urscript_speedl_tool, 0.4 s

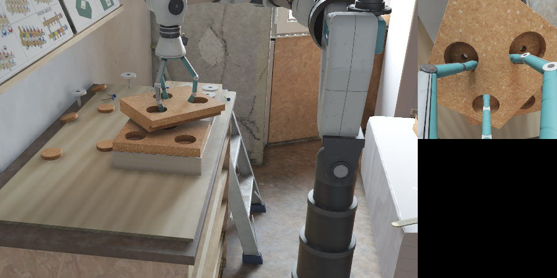R -103 556 1423, 0 100 0, 56 0 -83, 69, tips 0 -27 197, 42 22 199, -43 22 199. Base. Camera 690, 1 43 90, 100 -1 0

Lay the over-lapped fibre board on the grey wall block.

speedl(in_tool([0.085, -0.126, 0.001, -0.01, 0.00, 1.06]), a=5)
rq_move(177)
set_thumb([0.000, 0.000, 0.000])
set_index([0.000, 0.000, 0.000])
set_middle([0.000, 0.000, 0.000])
set_base([0.000, 0.000, 0.000])
